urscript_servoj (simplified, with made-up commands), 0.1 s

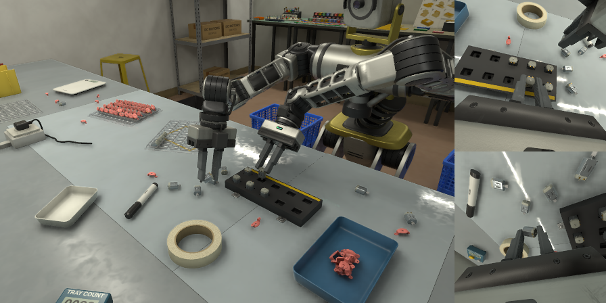R joints 71 18 -49 69 -128 96 140, 611 -126 69, 30 10 -95, -93 25 -27, 27. L joints 111 -1 -117 104 57 -74 -64, 477 -54 59, 73 0 -68, 0 -100 0, 18. Torso joints 241. Base. Camera 1046 352 486, -64 -60 -48, -68 73 -2
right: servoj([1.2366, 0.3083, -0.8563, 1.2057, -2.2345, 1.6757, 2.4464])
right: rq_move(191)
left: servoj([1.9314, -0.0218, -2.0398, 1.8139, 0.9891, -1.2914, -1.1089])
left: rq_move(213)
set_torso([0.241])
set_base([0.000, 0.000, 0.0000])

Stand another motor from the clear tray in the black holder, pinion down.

right: servoj([1.2381, 0.3074, -0.8556, 1.2004, -2.2298, 1.6759, 2.4384])
right: rq_move(252)
left: servoj([1.9201, -0.0269, -2.0478, 1.8111, 0.9761, -1.2930, -1.0959])
left: rq_move(254)
set_base([0.000, 0.000, 0.0001])
